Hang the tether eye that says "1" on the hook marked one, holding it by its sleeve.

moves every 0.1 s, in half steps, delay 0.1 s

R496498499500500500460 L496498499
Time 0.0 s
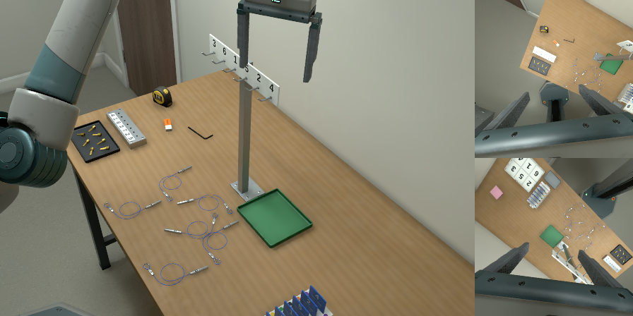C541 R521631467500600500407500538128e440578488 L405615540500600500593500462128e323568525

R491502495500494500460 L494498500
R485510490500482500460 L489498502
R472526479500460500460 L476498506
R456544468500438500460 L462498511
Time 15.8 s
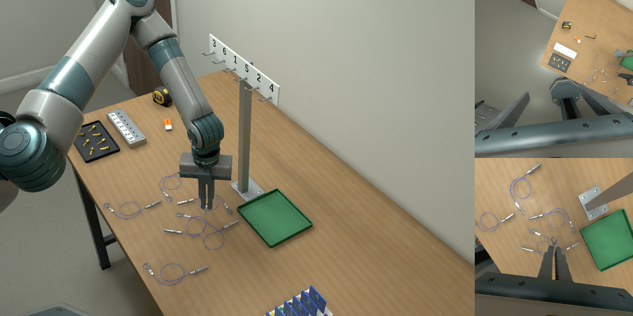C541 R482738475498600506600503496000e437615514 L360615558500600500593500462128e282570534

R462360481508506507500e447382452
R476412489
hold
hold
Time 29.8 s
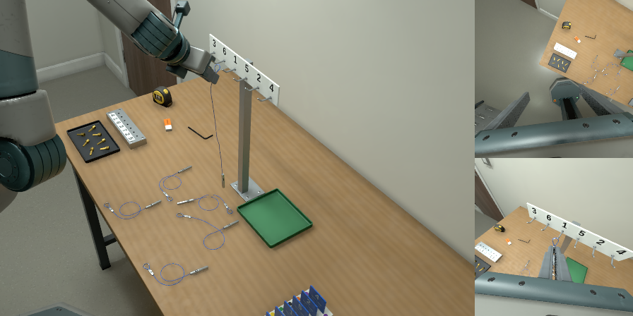C541 R487656501538572558583500445006e395554464 L360615558500600500593500462128e282571534

hold
R506504500
R513508505
R518512509
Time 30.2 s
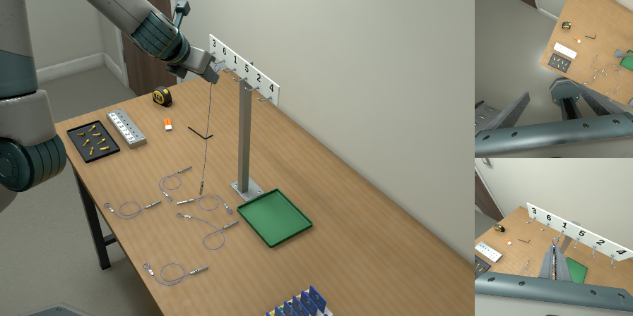C541 R487656501538572558583500445006e396554464 L360615558500600500593500462128e282571534

R517514511
R516516508
R516516508
R516512508
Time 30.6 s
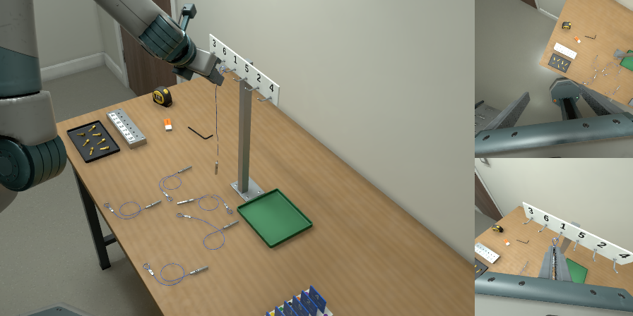C541 R490659503538572558583500445006e400556467 L360615558500600500593500462128e282571534

R515508510
R514504509
R512502509
R509502504
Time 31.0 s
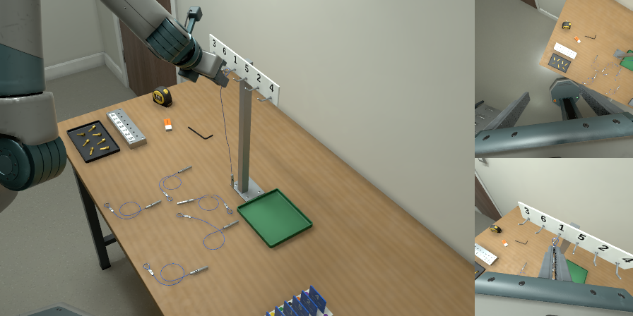C541 R493661505538572558583500445006e403557470 L360615558500600500593500462128e282571534

R506504500
hold
hold
hold
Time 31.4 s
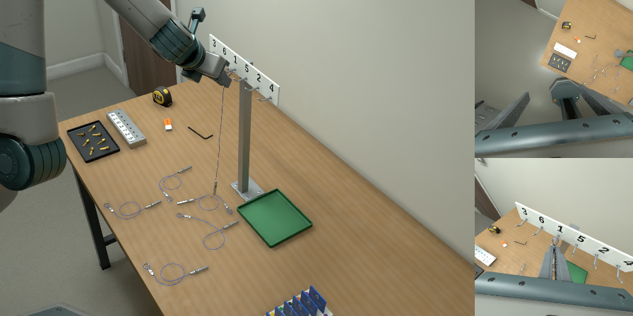C541 R495662506538572558583500445006e405557471 L360615558500600500593500462128e282571534

hold
R499500497
hold
hold
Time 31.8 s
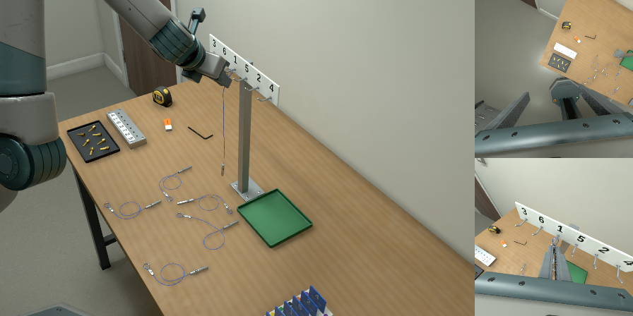C541 R495662506538572558583500445006e405557471 L360615558500600500593500462128e282570534

hold
hold
hold
hold
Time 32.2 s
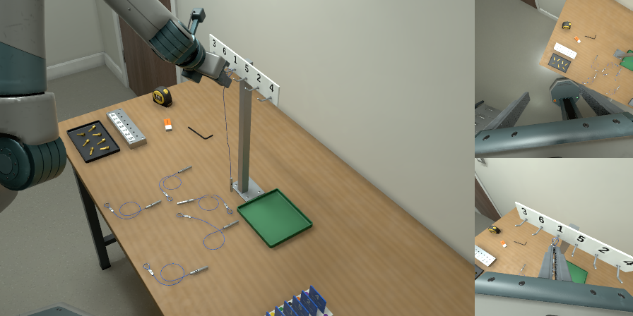C541 R495662506539572558583500445006e405558471 L360615558500600500593500462128e282571534

hold
hold
hold
hold
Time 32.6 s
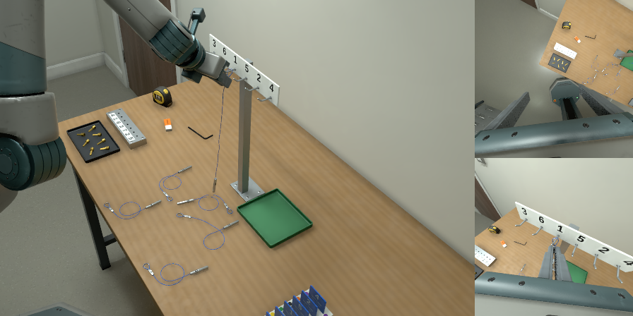C541 R495662506539572558583500445006e405558471 L360615558500600500593500462128e282571534

hold
hold
hold
hold
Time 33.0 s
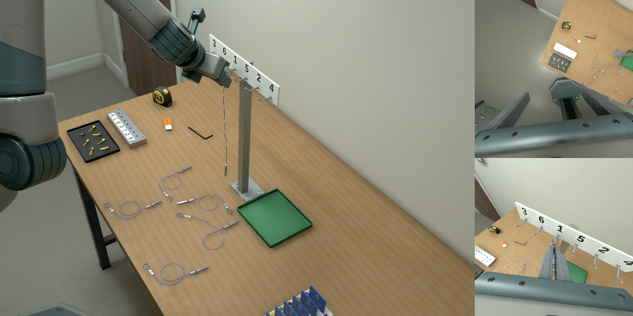C541 R495662506539572558583500445006e405558471 L360615558500600500593500462128e282571534

hold
hold
hold
hold
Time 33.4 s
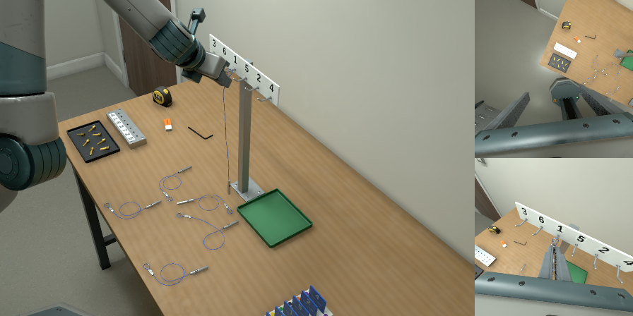C541 R495662506539572558583500445006e405558471 L360615558500600500593500462128e282571534

hold
hold
hold
hold
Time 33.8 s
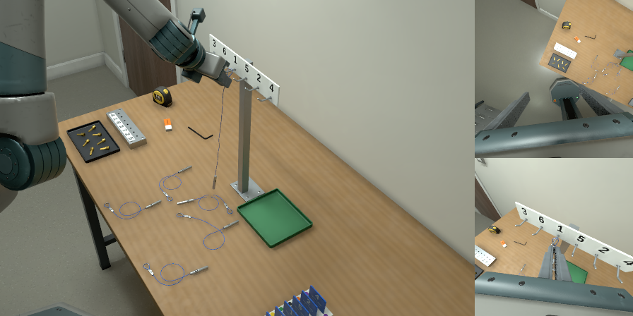C541 R495662506539572558583500445006e405558471 L360615558500600500593500462128e282571534

hold
hold
hold
hold
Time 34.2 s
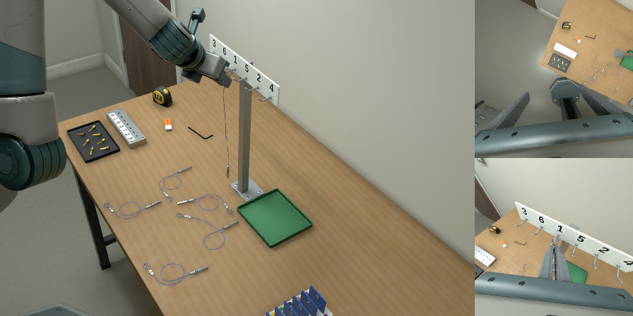C541 R495662506539572558583500445006e405558471 L360615558500600500593500462128e282571534

hold
hold
R499500497500500500520
hold
